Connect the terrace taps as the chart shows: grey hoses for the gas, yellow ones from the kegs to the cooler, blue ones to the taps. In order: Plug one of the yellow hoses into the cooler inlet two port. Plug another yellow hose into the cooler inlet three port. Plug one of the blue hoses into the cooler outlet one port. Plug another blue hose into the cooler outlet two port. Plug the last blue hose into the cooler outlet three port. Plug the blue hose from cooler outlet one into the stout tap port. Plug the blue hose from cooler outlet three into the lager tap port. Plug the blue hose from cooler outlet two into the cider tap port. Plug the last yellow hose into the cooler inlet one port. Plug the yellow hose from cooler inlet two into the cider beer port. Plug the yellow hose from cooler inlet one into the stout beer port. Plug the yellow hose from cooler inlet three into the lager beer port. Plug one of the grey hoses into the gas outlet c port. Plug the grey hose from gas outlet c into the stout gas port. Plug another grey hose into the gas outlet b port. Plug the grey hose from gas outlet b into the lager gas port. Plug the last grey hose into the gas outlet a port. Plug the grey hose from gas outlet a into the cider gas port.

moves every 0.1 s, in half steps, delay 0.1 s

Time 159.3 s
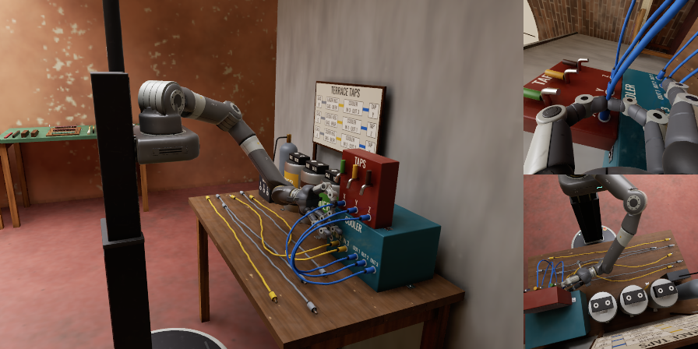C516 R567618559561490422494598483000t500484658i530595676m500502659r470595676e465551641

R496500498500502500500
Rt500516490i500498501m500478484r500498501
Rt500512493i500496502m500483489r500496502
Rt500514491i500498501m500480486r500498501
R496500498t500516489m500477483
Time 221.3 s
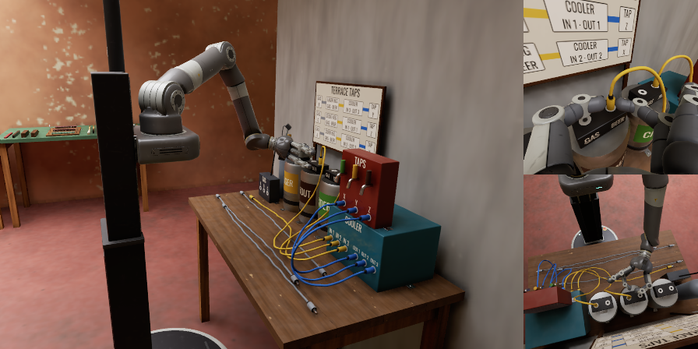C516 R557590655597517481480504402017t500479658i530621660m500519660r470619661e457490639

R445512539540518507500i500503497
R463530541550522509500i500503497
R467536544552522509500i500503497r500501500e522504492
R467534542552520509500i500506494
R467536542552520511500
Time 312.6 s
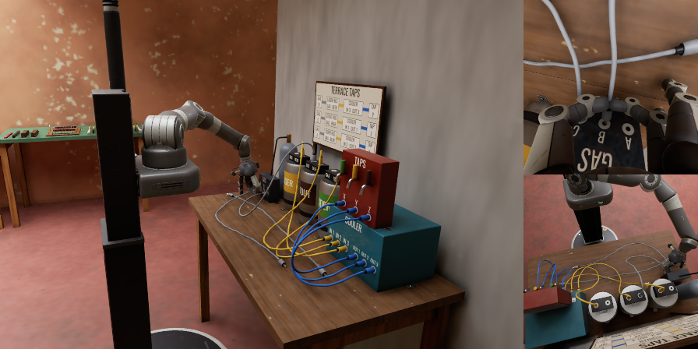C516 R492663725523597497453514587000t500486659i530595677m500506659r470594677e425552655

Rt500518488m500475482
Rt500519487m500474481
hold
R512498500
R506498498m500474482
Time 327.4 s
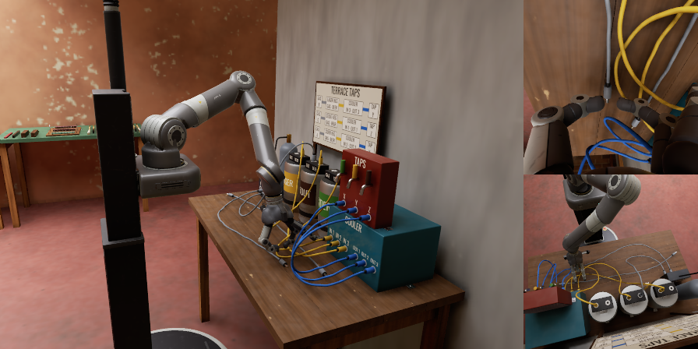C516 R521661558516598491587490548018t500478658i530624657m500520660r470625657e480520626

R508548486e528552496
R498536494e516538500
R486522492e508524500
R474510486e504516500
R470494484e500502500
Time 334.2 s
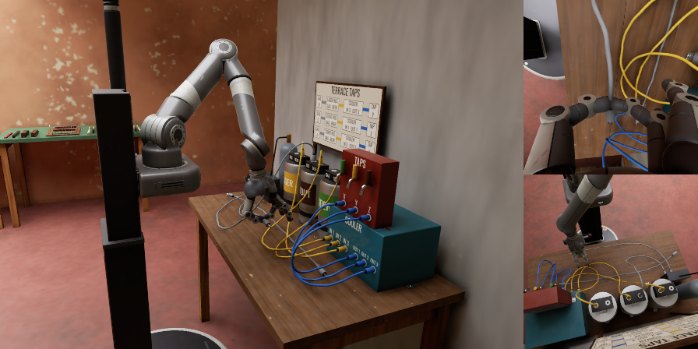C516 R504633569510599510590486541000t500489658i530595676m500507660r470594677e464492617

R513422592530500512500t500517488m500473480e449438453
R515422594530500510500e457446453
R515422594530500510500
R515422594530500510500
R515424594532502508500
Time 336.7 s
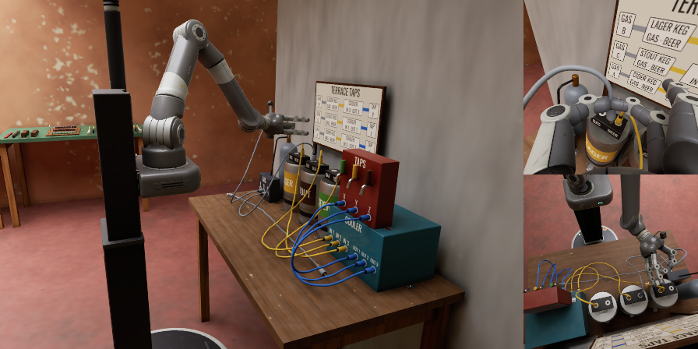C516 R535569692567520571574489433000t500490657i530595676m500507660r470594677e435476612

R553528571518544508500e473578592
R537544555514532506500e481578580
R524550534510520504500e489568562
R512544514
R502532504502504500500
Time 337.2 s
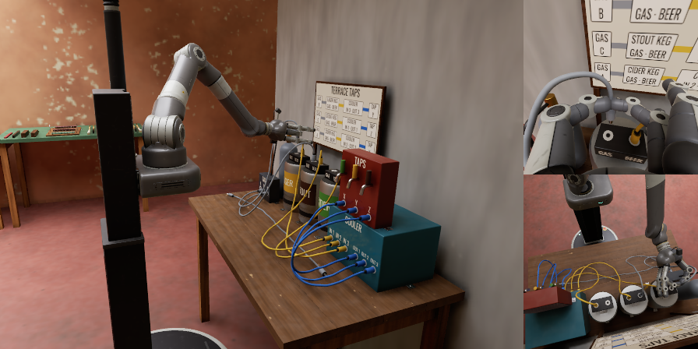C516 R547579706584516551551502414000t500490657i530595676m500507660r470595676e430495633

R500520502
Rr500498501
hold
hold
hold
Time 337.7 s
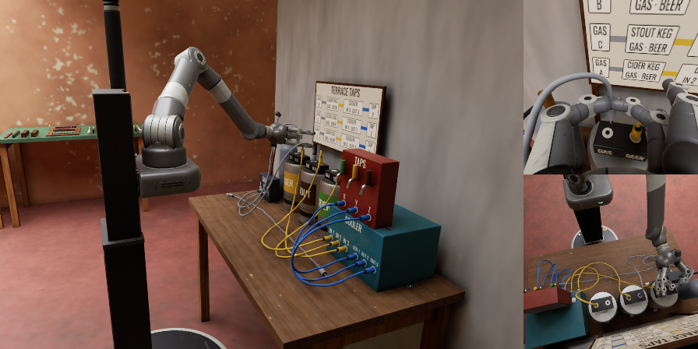C516 R547582706585516550550502413000t500490657i530595676m500507660r470597675e430499636

hold
hold
hold
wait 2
R496514504500500506500
R494526504500500510500
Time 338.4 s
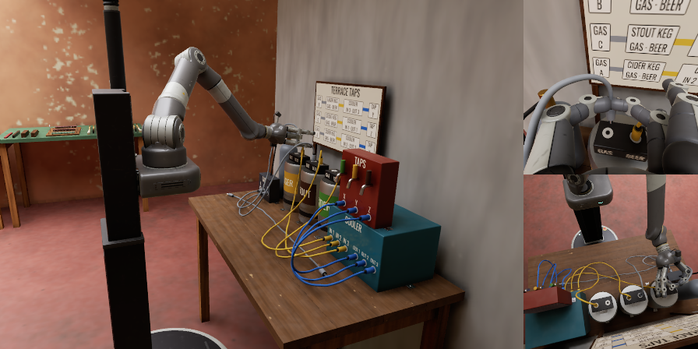C516 R547582706585517550550502413000t500490657i530595676m500507660r470597675e430499636

R492530506500498512500
R494530506500498512500
R500526508
R504524508
R506524510
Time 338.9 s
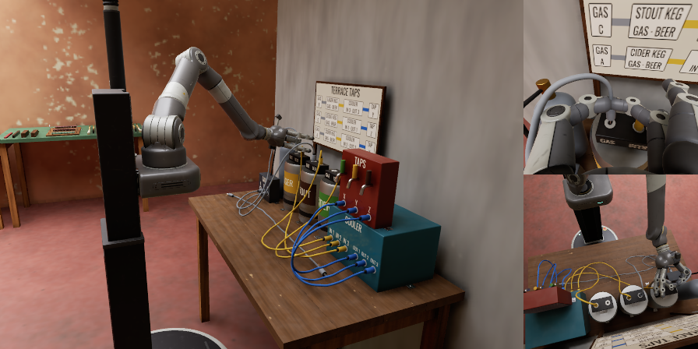C516 R546588706584524549550503413000t500490657i530595676m500507660r470599674e431499636

R504522510
R500522508
R498524508
hold
R498520506
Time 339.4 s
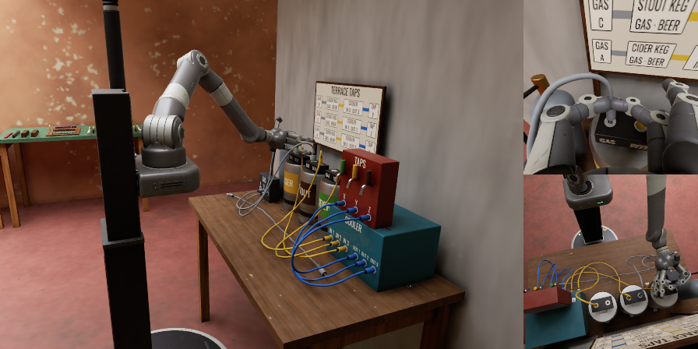C516 R546590707584524549550502413000t500490657i530595676m500507660r470600673e432501638

hold
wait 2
R500510504
R500502504
R500494506
R498488506
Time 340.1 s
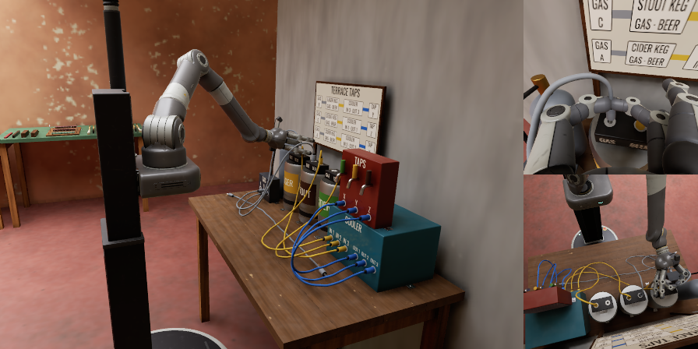C516 R546590707584524549550503413000t500490657i530595676m500507660r470600673e432501637

R492490502
R488498498
R492506502
R502512506
R506518506504500502500
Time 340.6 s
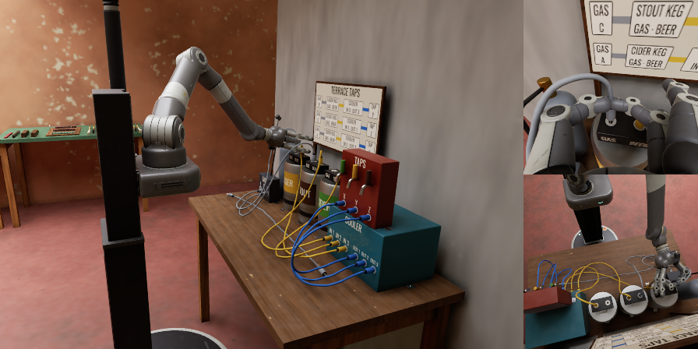C516 R545588706583524550550503414000t500490657i530595676m500507660r470598674e431498636

R506520506e504518512
R502520506
R498522506502500500500
R496520506
hold
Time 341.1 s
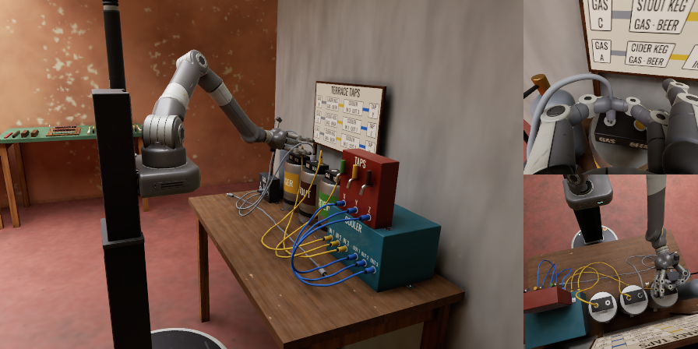C516 R546590706584523549550502413000t500490657i530595676m500507660r470599674e431501638

hold
hold
R498512504
R496502506
R498494506
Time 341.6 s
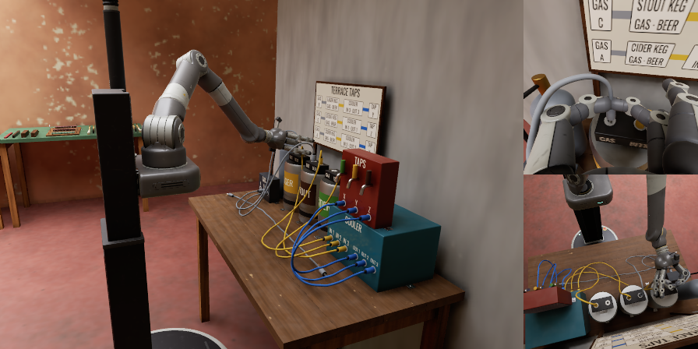C516 R546590706584524549550502413000t500490657i530595676m500507660r470599674e431501638

R498488506
R500490504506498502500
R502496504
R504506506504500502500
R504512508
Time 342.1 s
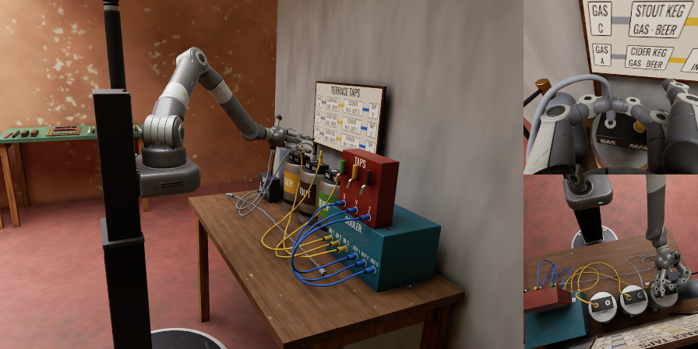C516 R546588706584524550550504414000t500490657i530595676m500507660r470599674e431499636

R506518510
R506520510
R502520508
R498522506502498500500
R496520506
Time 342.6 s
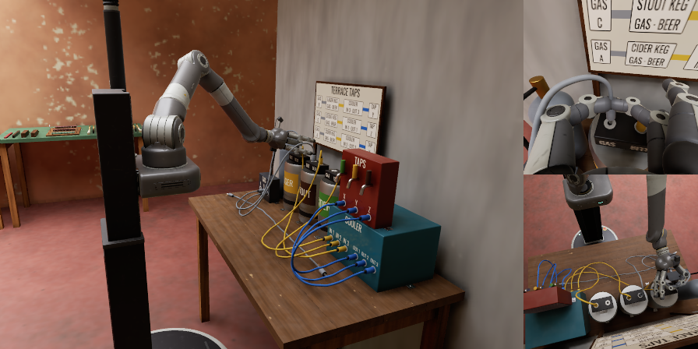C516 R547590707584524549550503413000t500490657i530595676m500507660r470600673e432501638

hold
hold
hold
R498512506
R500504506
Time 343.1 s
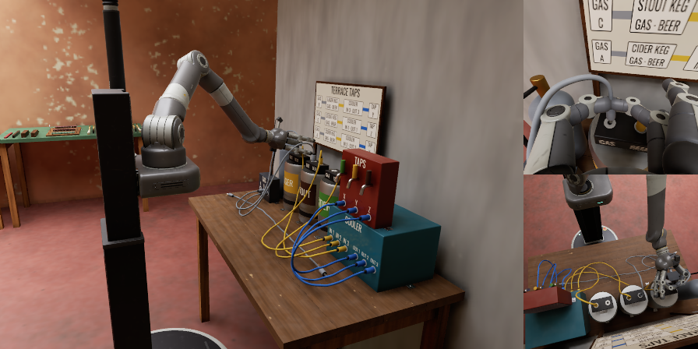C516 R547590707584524549550502413000t500490657i530595676m500507660r470600673e432502638

R500496506
R498488506
R492490504
R488496500
R486500498504500502500
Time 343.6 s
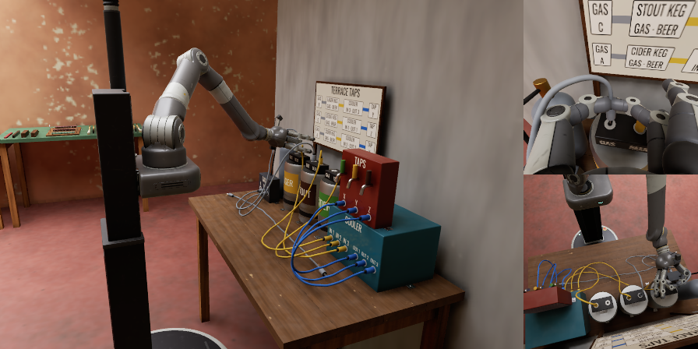C516 R546588707584524549550503414000t500490657i530595676m500507660r470600674e432499636

R486500498
R494506500504500502500
R502512504
R506518504
R504520506
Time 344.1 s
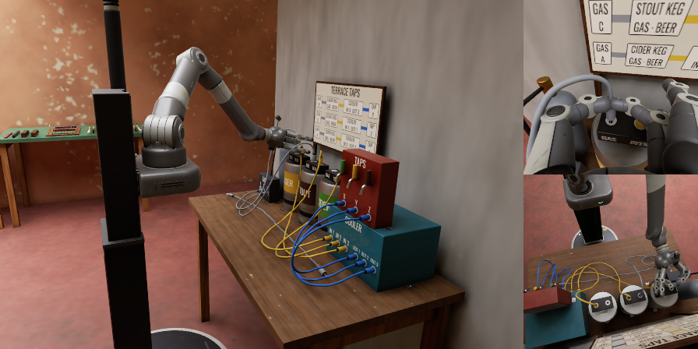C516 R545589706584524549550504414000t500490657i530595676m500507660r470598675e432499636

R500520506
R498520504502500500500
R498520502
hold
hold
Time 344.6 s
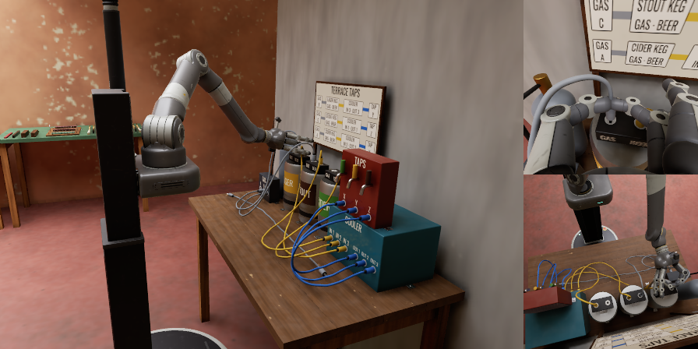C516 R545590706584523549550502413000t500490657i530595676m500507660r470598674e432501637

hold
R498520504
R498516504e498508504
R498508504e498504502
R498500504e500496498
R500492504e502492496
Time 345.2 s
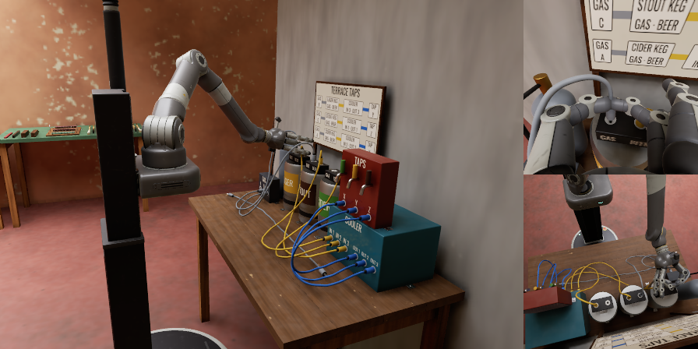C516 R545590706584524549550502413000t500490657i530595676m500507660r470599674e431501637

R500488504e502492494
R500490504e502494496
R502500504504500502500e504500500
R504508506e506508504
R506514508e508514508
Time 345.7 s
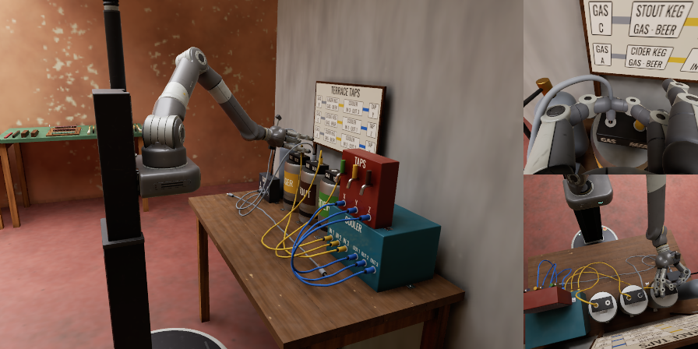C516 R545588706584524549550504413000t500490657i530595676m500507660r470598674e431499636

R506518508e510514508
R504520506e508514508
R500522506e506516510
R498518506e504512508
hold
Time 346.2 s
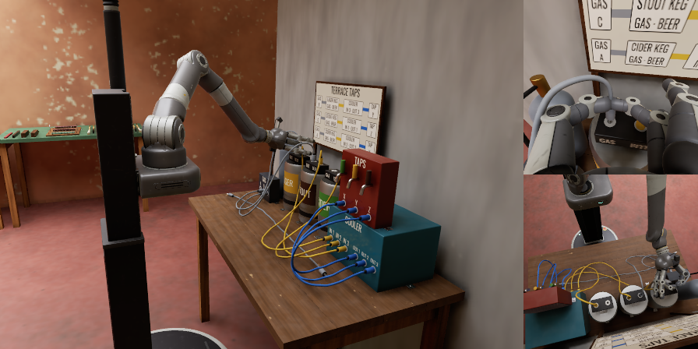C516 R547591707584524549550503413000t500490657i530595676m500507660r470599674e432502638

R498512504504498502500
hold
hold
R500520506502500500500
R498530504500500500500
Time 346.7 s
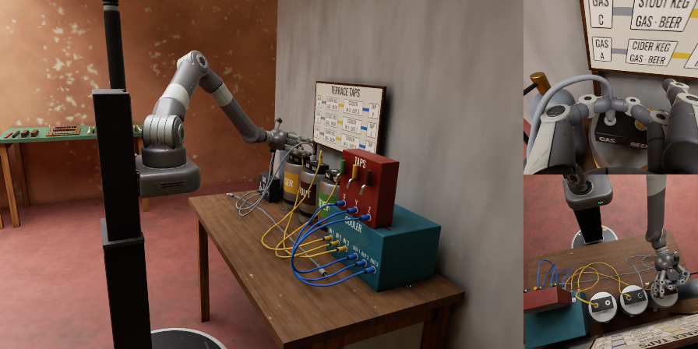C516 R546592707584524549550502414000t500490657i530595676m500507660r470599674e432503639

R498536504500500500500
R500538504500500500500
R496540502
R496544500
R496542498
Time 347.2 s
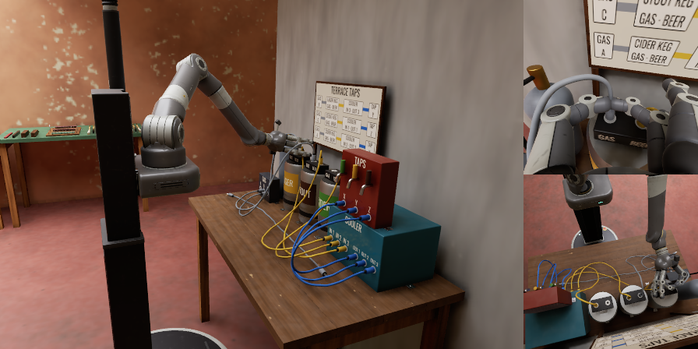C516 R546594707584523548550497414000t500490657i530595676m500507660r470600673e431505640

R496536498506500504500
hold
hold
R496526500
R498516506t500519486
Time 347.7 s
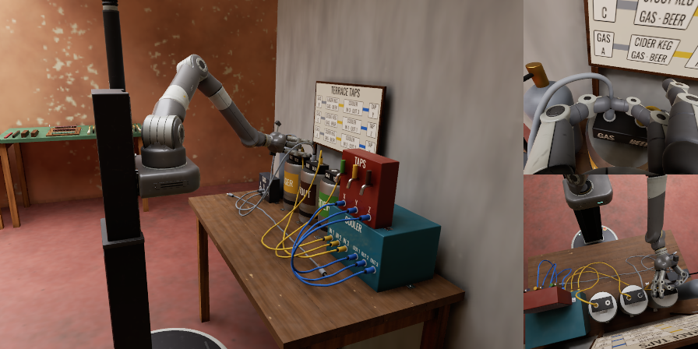C516 R546595706584523548550497414000t500487660i530595676m500509661r470600673e431505640

R498506508m500471479
R498496508
R500496508
hold
hold
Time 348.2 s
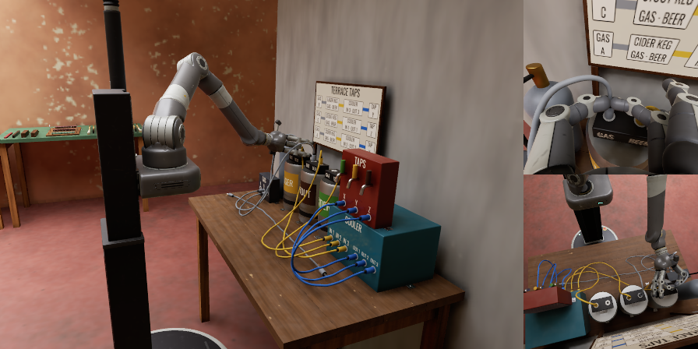C516 R546594706584524548550497414000t500487660i530595676m500509661r470600673e431504639

hold
hold
hold
R498516508
R498530506
R496532504
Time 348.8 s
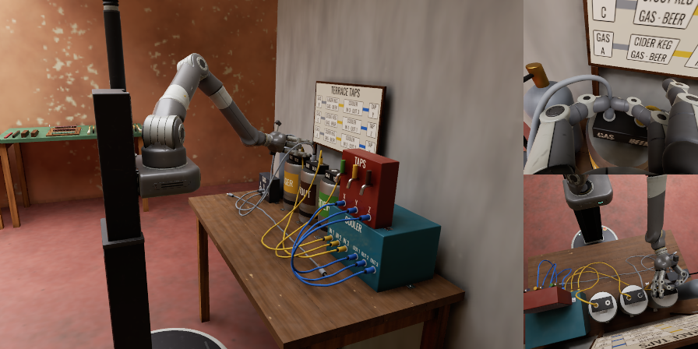C516 R546595706584523548550497414000t500487660i530595676m500509661r470600673e431504640

R496534502
hold
hold
R500522504
R502510506
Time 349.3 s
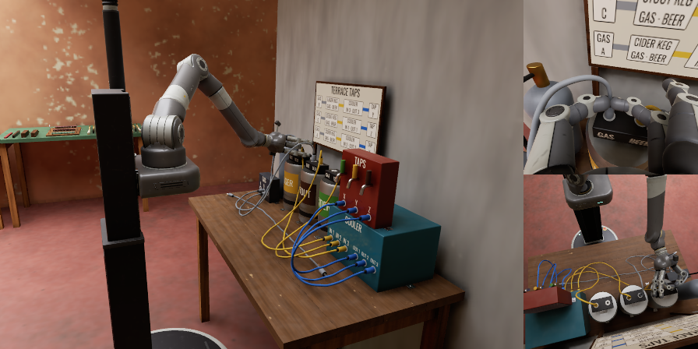C516 R546595706584523549551497414000t500487660i530595676m500509661r470600673e432505640

R502508506
hold
hold
R498506506t500517487i500502499m500474481r500497502
R490504502t500507493i500514493m500488490r500508495e492502502
R474494492t500495499i500526484m500504498r500519488e480488494
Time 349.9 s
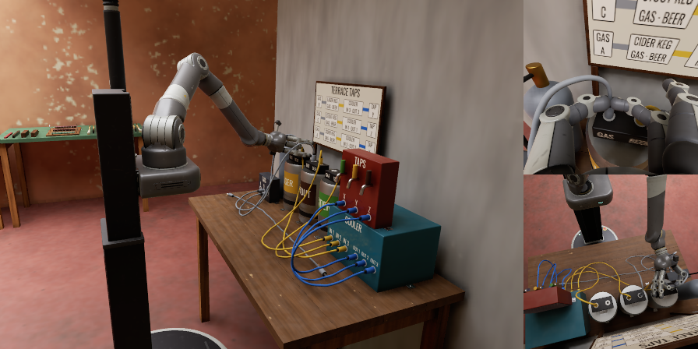C516 R546595706584524548550497414000t500487660i530596675m500509661r470602673e432504639

R452480479t500491500i500521487m500511500r500519487
R428456463504500500500t500490501i500515488m500512501r500517487
R417444453498498500500t500492499i500507494m500508501r500508493
R423446461482488496500t500494499i500504497r500503497
R436456473466478490500t500498499i500503497
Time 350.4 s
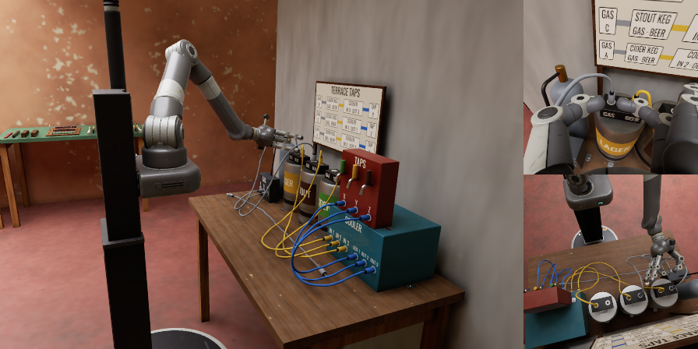C516 R529585698583525550553496415019t500478658i530621661m500520660r470625656e422492631

R448466481456472487500t500501500i500503497e473442438
R452468485454470487500e477446436
R450468487452470487500e481448432
R450468487454470487500r500500501e481452430
R452474491456468487500e485460436
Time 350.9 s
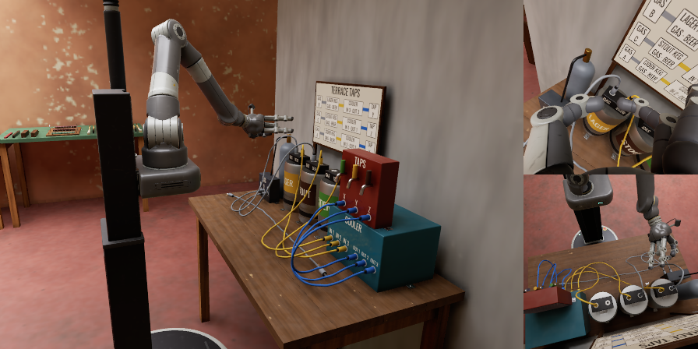C516 R514575694572538558570458442019t500478658i530624657m500520660r470625656e415476613

R454482497458466485500
R456494505462462481500
R458504511468458480500
R460510517472456478500
R462514519474456478500
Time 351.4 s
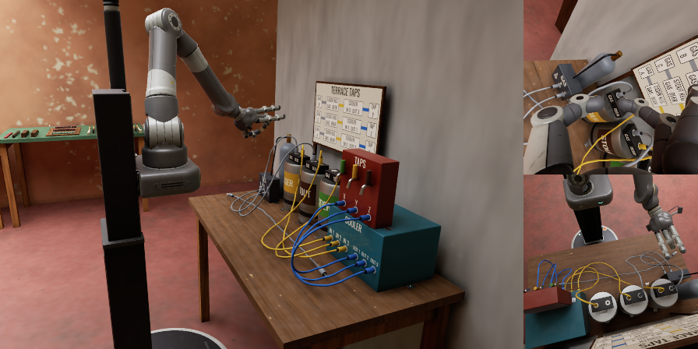C516 R501573695557549566572431488019t500478658i530624657m500520660r470624658e414468600

R460516521474456478500
R460516519474456478500
R462516519474454480500
R462514521474454480500
R462514521476456480500e516500498
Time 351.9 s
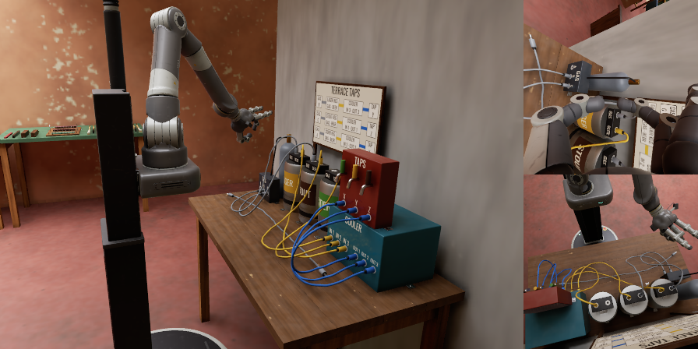C516 R490578700539556574549420534019t500478658i530624657m500520660r470624658e419467598

R460516521476454478500
R462520521476454478500
R468522522478454478500
R468524524478452480500
R466526524478452480500
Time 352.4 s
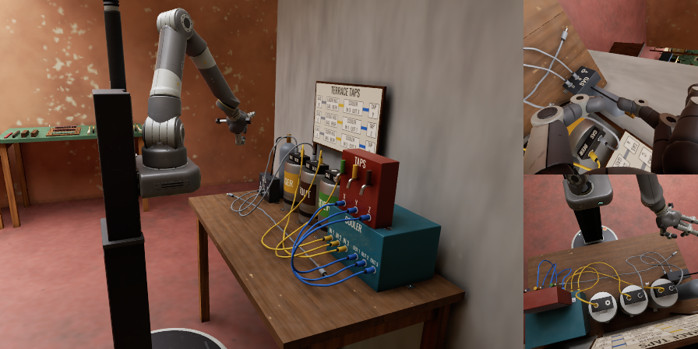C516 R479584707520565573509425565019t500478658i530624657m500520660r470624658e424468599

R468530524480452478500e514514526
R470534524482452478500e505518536
R470536526484450480500e505522540
R474536524484450480500
R476540524486450480500
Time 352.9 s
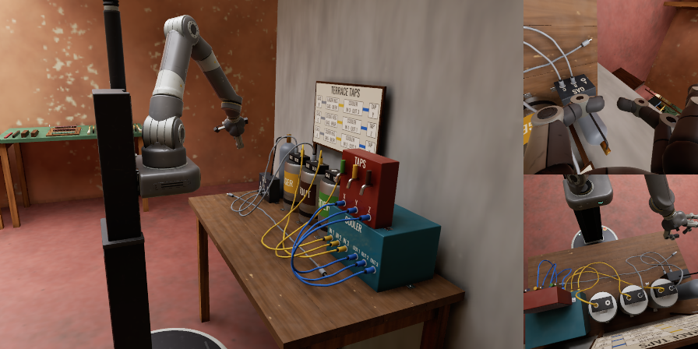C516 R470593714502575566461440570019t500478658i530624657m500520660r470624658e428472607

R476542526486448480500
R476544526488448480500
R478544526488448482500
R482546526488448482500
R484548526490448482500
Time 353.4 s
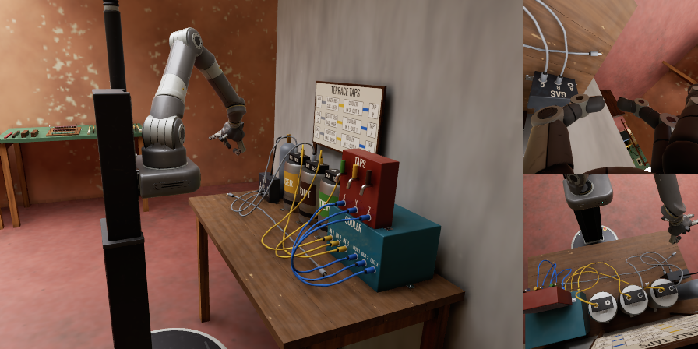C516 R463605720488584553421460546019t500478658i530624657m500520660r470624658e429481620

R486550524492448484500
R492552524492448484500
R496554522494448484500
R498556520494448486500
R502558520496446488500
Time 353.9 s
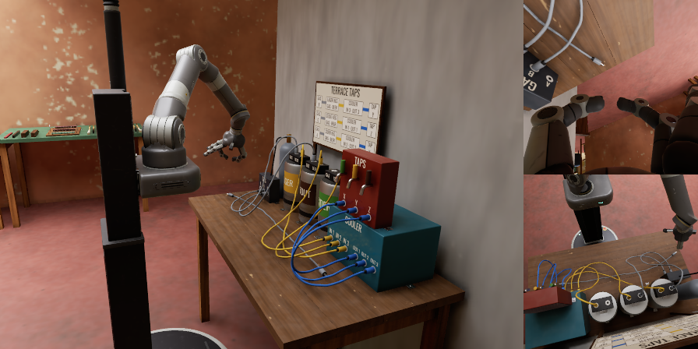C516 R460620727479590537403476502019t500478658i530624657m500520660r470624658e432496634

R506560518496446488500
R510564518496446488500
R510564518496446490500
R512564516498446490500
R512564516498448490500
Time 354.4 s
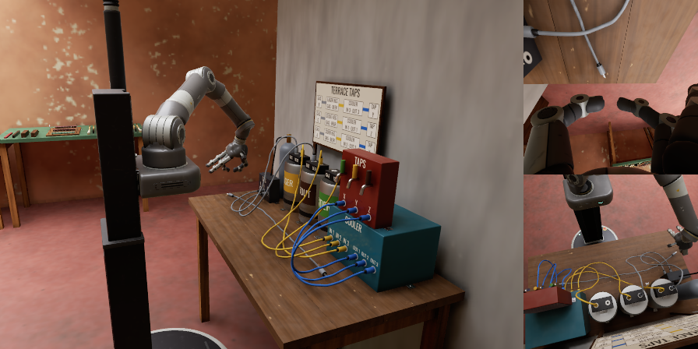C516 R462637731474594520413486453019t500478658i530624657m500520660r470624658e438516645

R508564512498456492500
R508564510500466494500
R506554506500482496500
R502540502500494498500
R498522500
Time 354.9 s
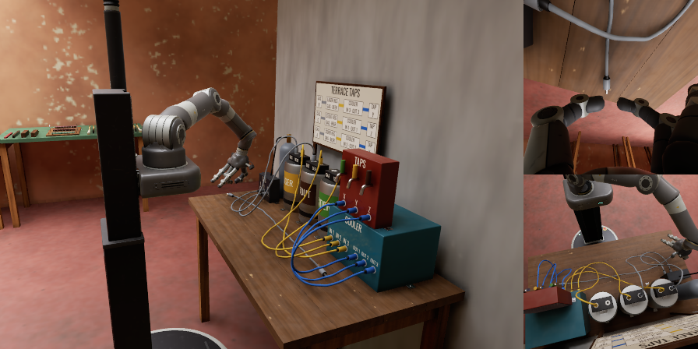C516 R464654734474596509432489428019t500478658i530624657m500520660r470624658e443537651

R498508500
hold
hold
hold
R500512500502500498500
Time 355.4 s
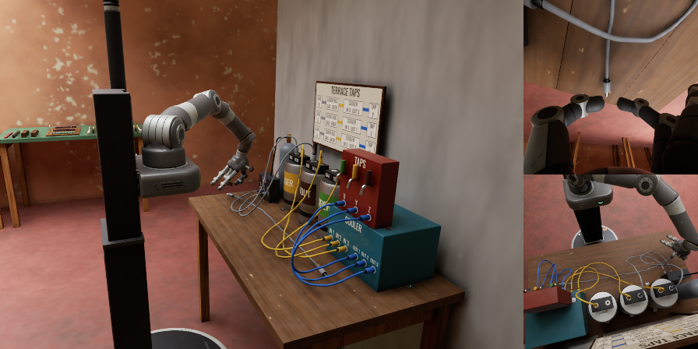C516 R464656734474596510432489427019t500478658i530624657m500520660r470624658e443539651

R502526500
R502546498500500496500
R504556500502500494500
R502554498
R502544500502500496500
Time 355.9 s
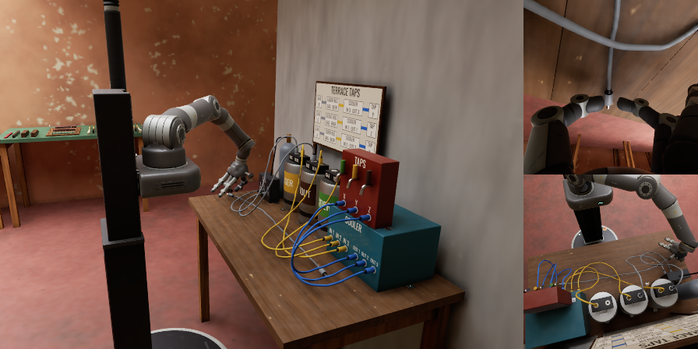C516 R464666734477597511432492427019t500478658i530624657m500520660r470624658e442545652

R502532500
R500524500
R500512500
hold
R500502498
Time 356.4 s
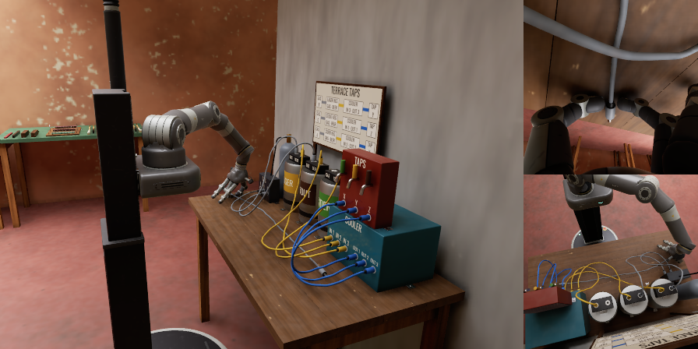C516 R465673734479597511432494427019t500478657i530624657m500520660r470624658e442551652

hold
Rt500503500m500496500
Rt500504500m500495500
R502502496
Rt500503500m500495500
Rt500503501m500495500
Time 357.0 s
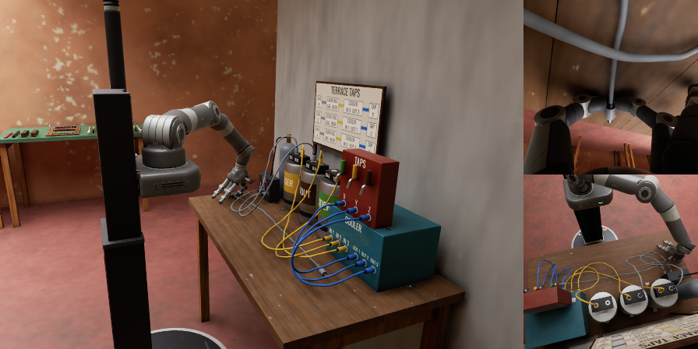C516 R465673734479597511432494427010t500482657i530624657m500515660r470624658e442551652

Rt500503501m500495500
Rt500503501m500495500
Rt500499500m500495500
Rm500494500
R498490500t500501500m500498499
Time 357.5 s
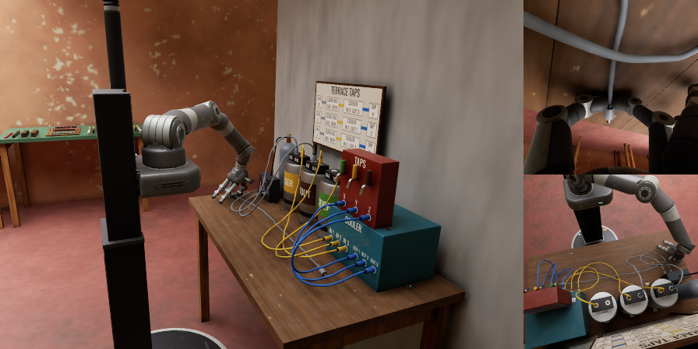C516 R465673734479597511432494427004t500483658i530624657m500510661r470624658e442551652

R500474500t500508497i500497503m500489493r500499501
R500452500t500515492i500493506m500480486r500495504
R500436498t500513493i500493506m500482488r500491508
R500442500t500509495i500492506m500486491
R500460500i500492506r500492506
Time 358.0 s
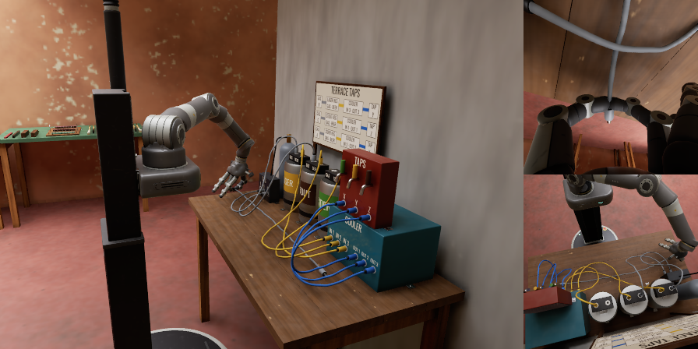C516 R465662733479597512432494427000t500486657i530618663m500508660r470617663e441543652

R500480500i500492506m500487492r500492506
Rt500508496i500492505r500492505
Ri500492505
Ri500492505
Ri500492504r500495503
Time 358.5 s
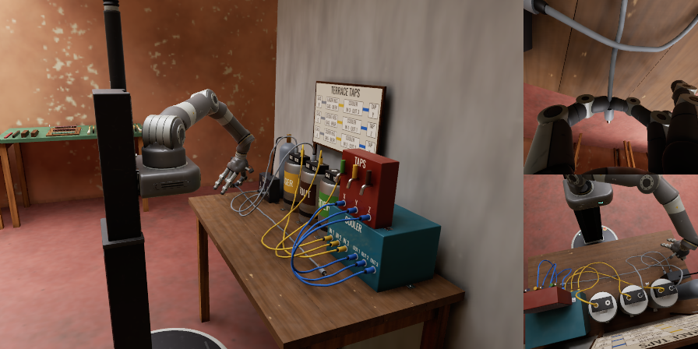C516 R465658734479597511432494427000t500486658i530606671m500508660r470606671e440539651

R498498500i500495503r500494503
R486494498500504500500i500496502
R468490496500508500500i500497501r500496502
R444480491500514500500i500498501r500496502
R422472489500522502500t500509495i500498501m500485491
